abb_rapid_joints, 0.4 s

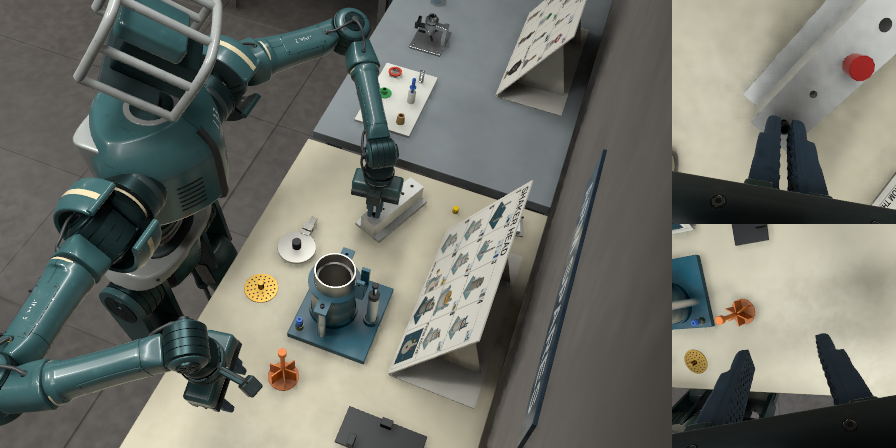R joints 138 88 -118 119 -73 92 27, 361 -357 1169, 15 22 -96, 13 -97 -20, 53. L joints 86 59 -109 113 -102 71 -26, 394 268 931, 0 2 -100, 99 13 0, 8. Torso joints 491. Base. Camera 680 -784 2294, -21 57 -79, 92 38 3
T_ROB_R: MoveAbsJ [138.2,88.0,-118.3,118.8,-72.6,92.4,26.6], vmax, fine, tool0;
T_ROB_R: g_MoveTo 53.1;
T_ROB_L: MoveAbsJ [85.7,59.2,-109.2,113.3,-102.2,71.3,-25.7], vmax, fine, tool0;
T_ROB_L: g_MoveTo 7.6;
Set_torso [490.5];
Set_base [0.0,0.0,0.0];

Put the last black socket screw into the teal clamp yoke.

T_ROB_L: MoveAbsJ [87.6,58.8,-106.5,115.4,-99.7,75.0,-14.5], vmax, fine, tool0;
T_ROB_L: g_MoveTo 0.4;
